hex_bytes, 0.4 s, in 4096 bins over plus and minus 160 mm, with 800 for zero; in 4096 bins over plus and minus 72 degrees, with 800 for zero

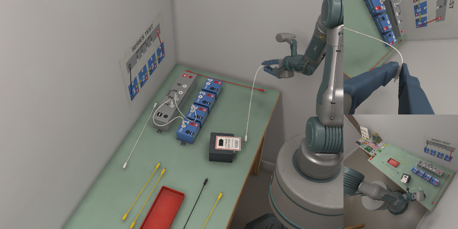R 360 1138 1287, -52 56 65, -8 -79 61, 7. Camera 1447, -5 75 66, 100 7 0

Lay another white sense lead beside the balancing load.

A8F9FDAC473295BA16F1A
